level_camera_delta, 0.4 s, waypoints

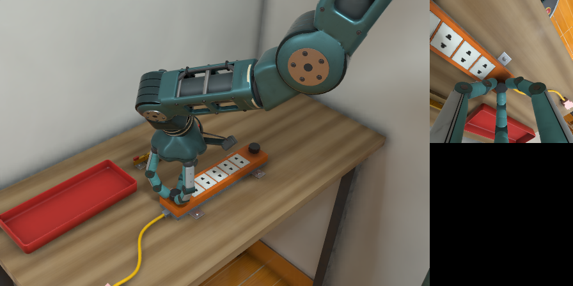R -38 686 735, -4 99 -10, -51 -11 -85, 18, tips 0 -18 152, 15 9 151, -14 8 152. Base. Camera 733, 3 61 79, 100 -5 0

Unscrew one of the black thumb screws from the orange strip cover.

R501499500500393501486t500514493i483490490m518489489 B500500500
